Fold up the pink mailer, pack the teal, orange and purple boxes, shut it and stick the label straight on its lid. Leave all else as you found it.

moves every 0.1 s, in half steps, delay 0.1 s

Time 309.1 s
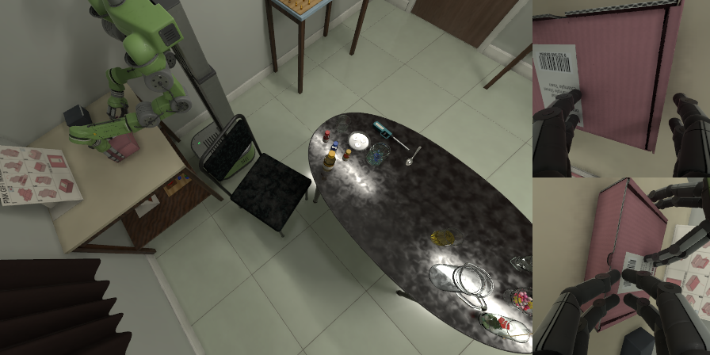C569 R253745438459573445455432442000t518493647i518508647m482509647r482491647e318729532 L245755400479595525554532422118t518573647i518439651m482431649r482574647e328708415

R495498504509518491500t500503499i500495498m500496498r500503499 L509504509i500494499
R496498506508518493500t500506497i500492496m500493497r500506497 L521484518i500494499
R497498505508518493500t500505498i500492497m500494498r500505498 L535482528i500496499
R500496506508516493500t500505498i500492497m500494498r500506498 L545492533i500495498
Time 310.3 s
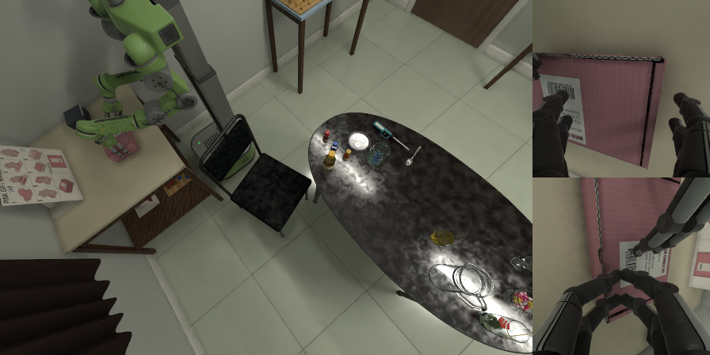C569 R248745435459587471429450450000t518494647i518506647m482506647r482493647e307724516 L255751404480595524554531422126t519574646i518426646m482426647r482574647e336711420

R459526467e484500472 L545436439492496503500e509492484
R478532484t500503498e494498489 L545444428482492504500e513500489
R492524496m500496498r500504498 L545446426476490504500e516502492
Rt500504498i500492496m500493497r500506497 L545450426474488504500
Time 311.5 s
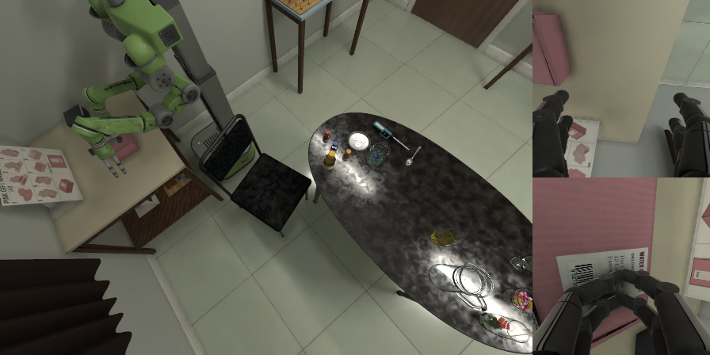C569 R234750423460587471429450450000t518498645i518506646m482505646r482496645e298723502 L284723359471594482564505424126t519574646i518426646m482426647r482574647e346710414

R493496498t500528481 L573510453494506496500
R484480489i500456466m500459468 L561510461494506496500
R470476480 L537504477
R465486476 L516500492
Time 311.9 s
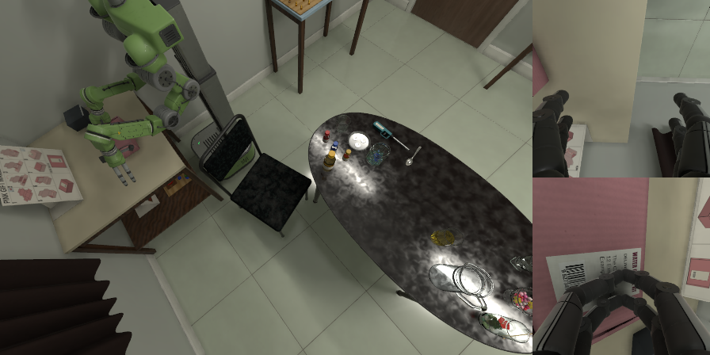C569 R231748422460587471429450450000t518497645i518506647m482505646r482496645e297722500 L299724349472594479561501421126t519574646i518426646m482426647r482574647e351712413

R470508480 L504498501499500498500
R484524489
R495524497
hold
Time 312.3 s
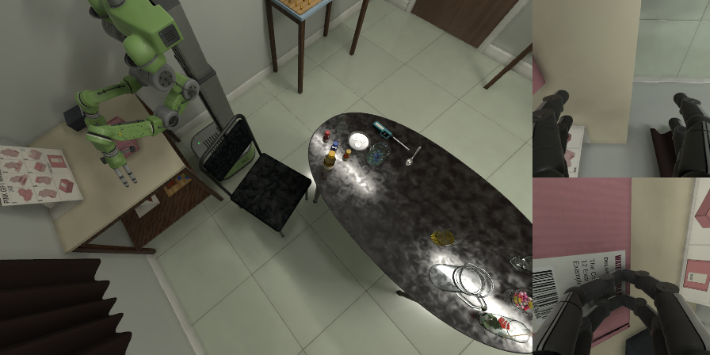C569 R226750418459587471429450450000t518498645i518507647m482505646r482496645e293722495 L299724349473594479561500421126t519574646i518426646m482426647r482574647e351712413

R501496504
R501478504
R499448517t500522485i500462473m500465475r500532477
R498420539t500505495i500483489m500486491r500512492
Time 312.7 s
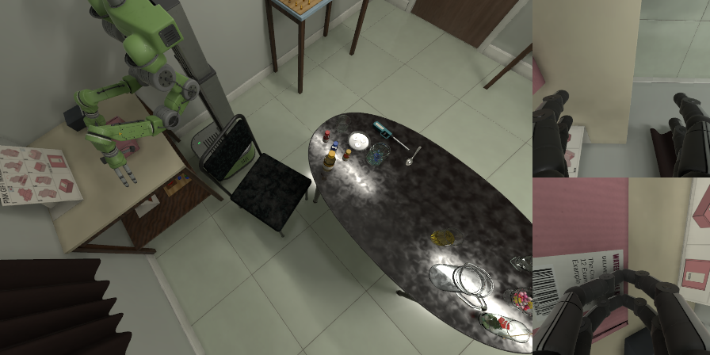C569 R226747418460587471429450450000t518498645i518507647m482505646r482496645e293721495 L299725349473594479561500421126t519574646i518426646m482426647r482574647e351712413

R493430549504488501500t500488501i500506499m500508500r500490501
R487458544512470504500t501484502i500513500m500514501r500485502
R484480539516458505500
R481486538518456504500
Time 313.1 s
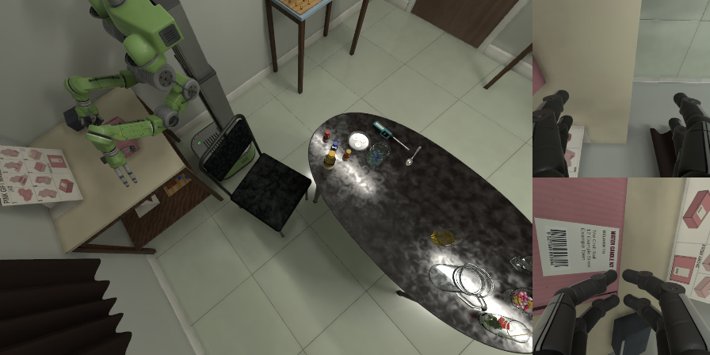C569 R224735427462587470438452438011t518485646i518513646m482513646r482487646e292717497 L300724349473594479561500421126t519574646i518426646m482426647r482574647e351712413

R480486536516458505500t500498500
R483486537516458505500r500499500
R485486537516456505500
R483486537517456507500
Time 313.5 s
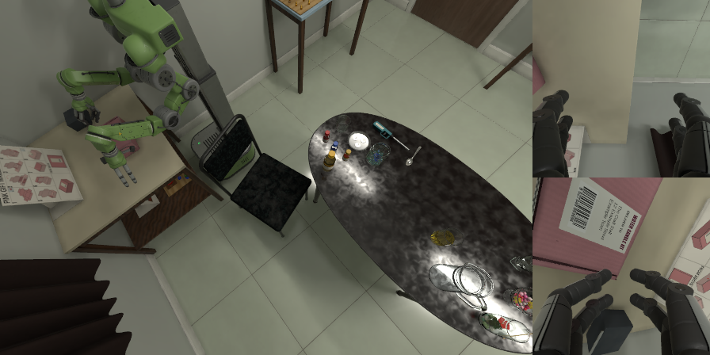C569 R220733434468590470462459417022t519481647i518519647m482519647r482481647e290716498 L299725349473594479561500421126t519574646i518426646m482426647r482574647e351712413

R483486537517458507500
R484488539517458507500
R482490540517458507500
R480490542517458507500
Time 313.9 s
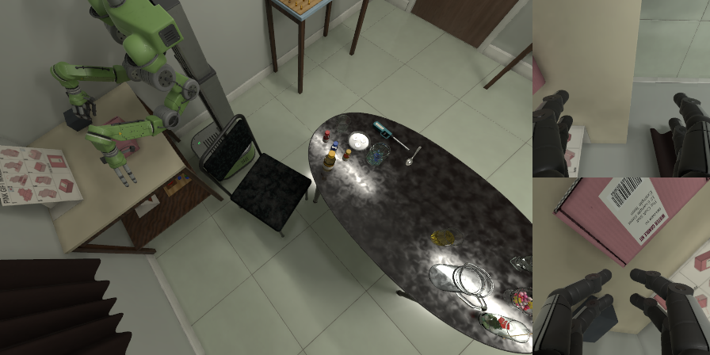C569 R216730442473592472492469405022t519481647i518519647m482519647r482481647e287714498 L299724349473594479561500421126t519574646i518426646m482426647r482574647e351712413

R482492546518458509500
R482496548516458509500
R481498551516458511500
R480500553517458513500
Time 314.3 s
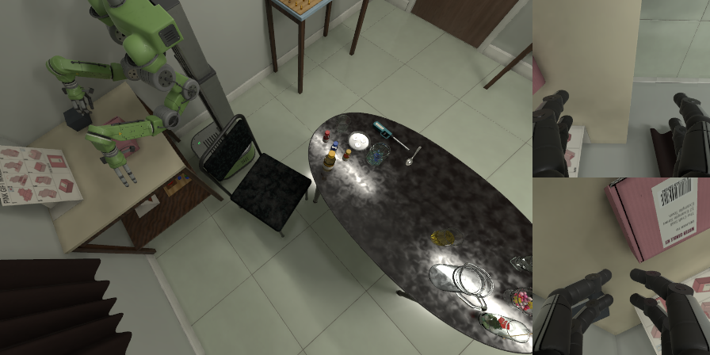C569 R212729452476594475524480405022t519481647i518519647m482519647r482481647e284712499 L299724349473594479561500421126t519574646i518426646m482426647r482574647e351712413

R480500555515458514500
R482502554515458514500
R483502550515464512500
R486502540511470509500
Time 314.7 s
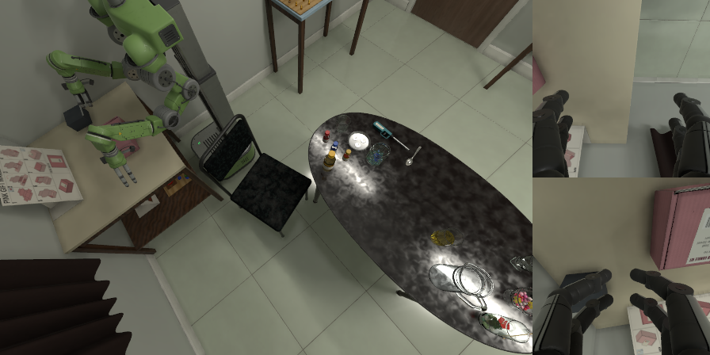C569 R208730463474594477553494415022t519481647i518519647m482519647r482481647e283714501 L299724349473594479561500421126t519574646i518426646m482426647r482574647e351712413

R492500526508482506500
hold
hold
R503500501500500500500
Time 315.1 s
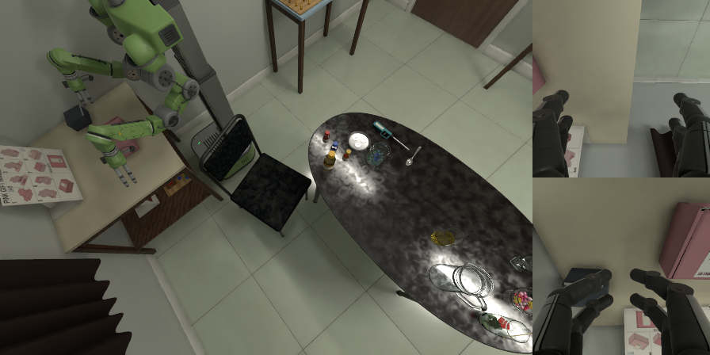C569 R206730467473594479562500421022t519481647i518519647m482519647r482481647e282715502 L299724349473594479561500421126t519574646i518426646m482426647r482574647e351712413

hold
hold
hold
hold
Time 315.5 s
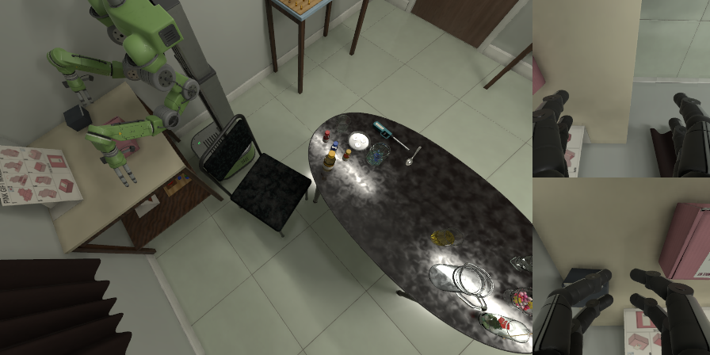C569 R206730467473594479562500421022t519481647i518519647m482519647r482481647e283716502 L299724349473594479561500421126t519574646i518426646m482426647r482574647e351712413

hold
hold
hold
hold
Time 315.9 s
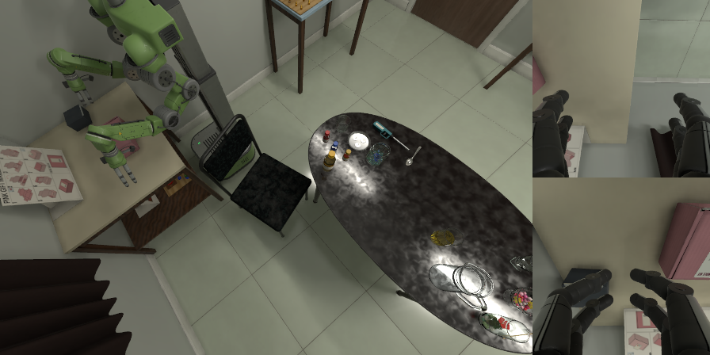C569 R206730467473594479562500421022t519481647i518519647m482519647r482481647e283716502 L299724349473594479561500421126t519574646i518426646m482426647r482574647e351712413

done
